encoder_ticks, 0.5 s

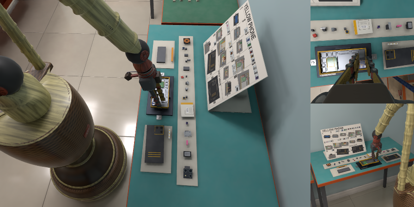R joints -24 2 48 101 -32 19 47, 511 162 54, 26 -7 -96, 9 -99 10, 21. Torso joints 178. Base. Camera 612 -294 835, -13 49 -86, 98 19 -3
1775,2074,2589,3200,1688,2267,2587,21,178,0,0,2048

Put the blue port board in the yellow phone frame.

1775,2076,2591,3197,1687,2268,2591,36,178,0,0,2048
